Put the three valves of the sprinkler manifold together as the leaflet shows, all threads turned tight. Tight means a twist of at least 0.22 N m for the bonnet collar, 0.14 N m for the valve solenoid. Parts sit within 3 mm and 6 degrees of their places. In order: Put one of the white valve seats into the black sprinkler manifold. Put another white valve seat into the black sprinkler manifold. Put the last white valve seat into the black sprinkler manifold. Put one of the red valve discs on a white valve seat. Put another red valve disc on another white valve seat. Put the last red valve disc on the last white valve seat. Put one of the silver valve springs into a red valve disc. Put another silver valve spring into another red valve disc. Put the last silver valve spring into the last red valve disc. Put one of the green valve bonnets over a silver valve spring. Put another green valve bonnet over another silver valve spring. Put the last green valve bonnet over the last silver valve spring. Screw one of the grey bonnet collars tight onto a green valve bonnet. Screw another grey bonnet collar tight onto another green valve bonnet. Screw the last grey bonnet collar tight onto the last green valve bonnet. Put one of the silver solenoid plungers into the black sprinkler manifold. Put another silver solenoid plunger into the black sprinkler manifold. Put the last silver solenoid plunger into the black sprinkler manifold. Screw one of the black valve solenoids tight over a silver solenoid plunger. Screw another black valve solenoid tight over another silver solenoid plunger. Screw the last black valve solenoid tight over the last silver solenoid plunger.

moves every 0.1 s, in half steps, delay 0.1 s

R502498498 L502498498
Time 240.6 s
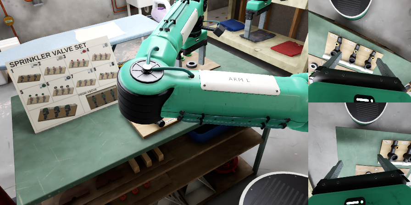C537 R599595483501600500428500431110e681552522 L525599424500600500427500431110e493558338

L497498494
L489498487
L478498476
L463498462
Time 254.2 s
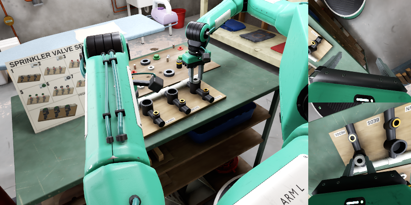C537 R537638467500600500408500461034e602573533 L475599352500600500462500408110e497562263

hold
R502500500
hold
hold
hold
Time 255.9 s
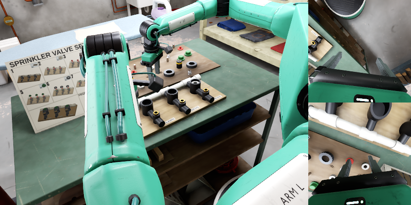C537 R489639482501600499455500411055e575572522 L475599352500600500462500408110e497562263

R440512520502476502500
R463506513502486502500
R483502506502494502500
R496500502500498502500
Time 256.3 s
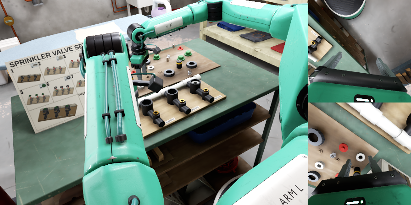C537 R476642486500600500470500405055e564575515 L475599352500600500462500408110e497562263

hold
hold
R502502500
R500508502
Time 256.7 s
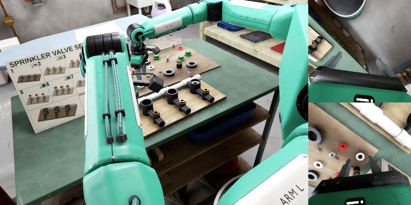C537 R476642486500600500470500404055e564575515 L475599352500600500462500408110e497562263

R496516502
R492522501
R492528501
R494530501
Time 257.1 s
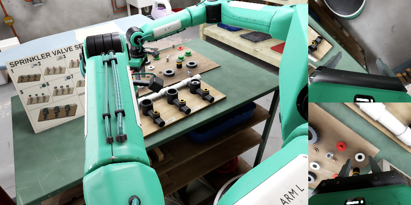C537 R475646487500600499470500404055e563577514 L475599352500600500462500408110e497562263

R498530502
R500526500
R500518500
R500510500
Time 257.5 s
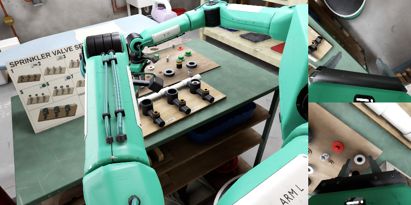C537 R474653487500600500470500404055e562580513 L475599352500600500462500408110e497562263

R502504500
hold
R504498500500500500473
hold
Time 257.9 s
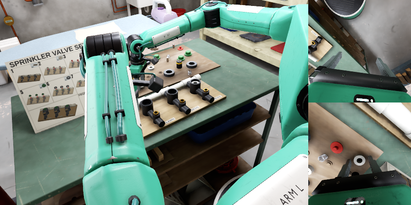C537 R474654487500600500470500404045e562581513 L475599352500600500462500408110e497562263

R502498500
hold
hold
R502498500500500500493
R502498500500500500504
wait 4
R502488500
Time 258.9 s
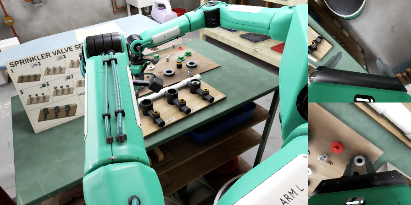C537 R474654487500600500470500405033e562581513 L475599352500600500462500408110e497562263

R502472498
R504450496
R511432493
R524426480
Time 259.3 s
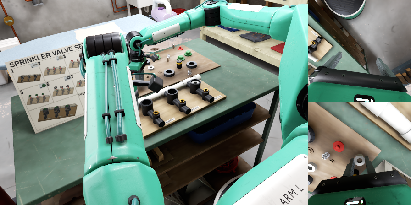C537 R474646487500600500470500405033e563576514 L475599352500600500462500408110e497562263

R537434465
R555452449
R569470434e525478516
R575484429
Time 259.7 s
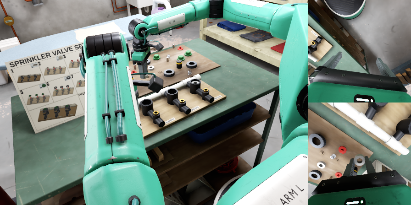C537 R481635479500600500470500405033e567572517 L475599352500600500462500408110e497562263

R575490427
R575494427
R575496427
R568502436
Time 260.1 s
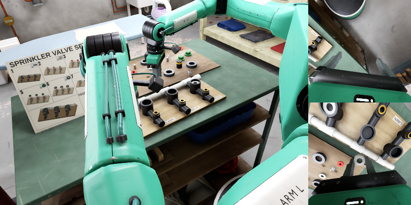C537 R497632464500600500470500405033e571569520 L475599352500600500462500408110e497562263

R555510447
R538514463
R522512480
R511506491
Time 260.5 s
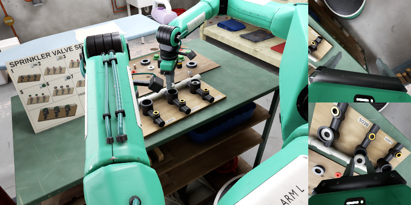C537 R509634452500600500470500405033e572570520 L475599352500600500462500408110e497562263

hold
hold
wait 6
R502500500
R502504500
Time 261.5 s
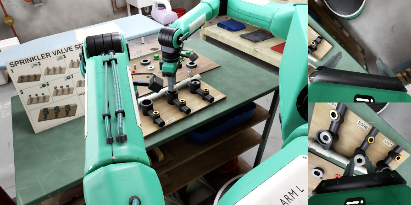C537 R510635451500600500470500405033e572571520 L475599352500600500462500408110e497562263

R502508500
R500508500
R502508500
R502508500
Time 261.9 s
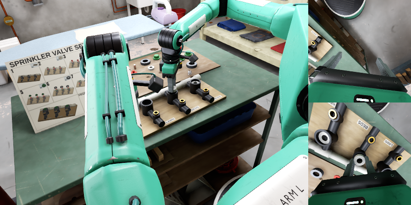C537 R510636451500600500470500405033e572572520 L475599352500600500462500408110e497562263

R502508500
R502508500
R502506500500500500512
hold
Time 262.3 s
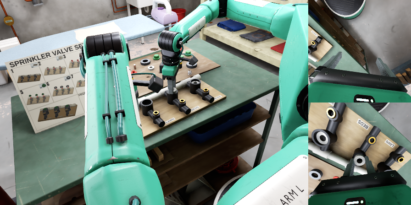C537 R510638451500600500470500405033e572573520 L475599352500600500462500408110e497562263

hold
hold
hold
hold
R499490506
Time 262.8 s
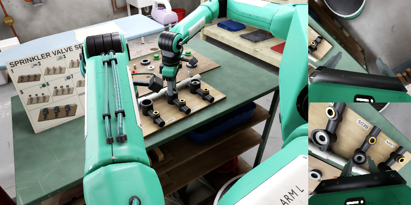C537 R510639451500600500470500405045e571573520 L475599352500600500462500408110e497562263

R497480514500502500500e504486502
R491474535500504500500e513482507
R485474557500506502503
R478482580500508500500
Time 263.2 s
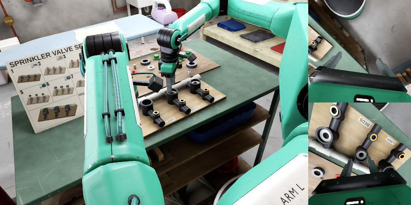C537 R509635455500600500469500405045e573570521 L475599352500600500462500408110e497562263

R470492600500510500500
R468504607500510500500
R468508607500510500503
R467512609502510502500
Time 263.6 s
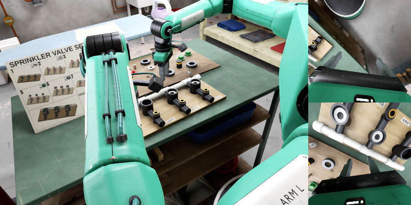C537 R502634478500600499462500408051e582571526 L475599352500600500462500408110e497562263

R467514609502510502500
R467514609502510500500e500502500
R466514607502510500503
R466512607502510502500
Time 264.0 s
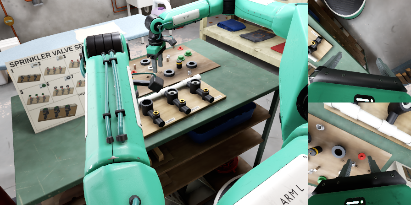C537 R495637499500600500455500410051e584572527 L475599352500600500462500408110e497562263

R468514605500510502500
R471514596500508500500
R474510582502506500500
R481506556502506502500
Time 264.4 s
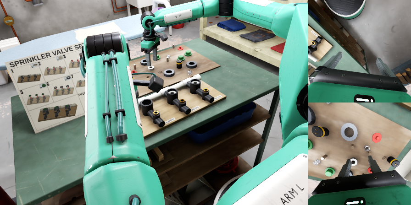C537 R487641524501600499449499414054e579575524 L475599352500600500462500408110e497562263

R489502533502504502500
R495500514
hold
hold
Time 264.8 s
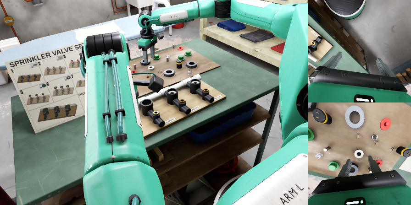C537 R485642531500600499447499415054e578576524 L475599352500600500462500408110e497562263

hold
hold
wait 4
R502504498
R504510498
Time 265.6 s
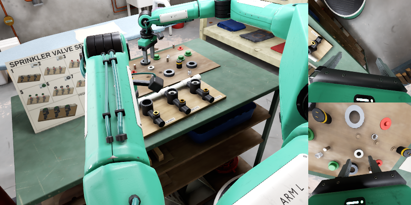C537 R485642531500600500447500415054e578576524 L475599352500600500462500408110e497562263

R506522499
R506532499
R506538499
R504538498
